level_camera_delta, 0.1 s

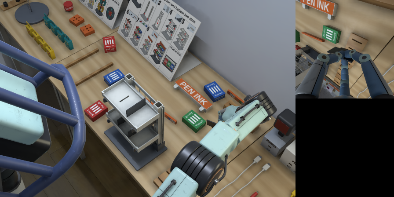R 257 1095 732, -30 90 33, 41 43 -81, 0, tips 0 -6 145, 5 2 145, -9 5 147. Base. Camera 2062, -1 79 62, 100 1 0

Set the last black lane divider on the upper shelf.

R480488498497472483546t500529477i465481463m540477460 B500500500
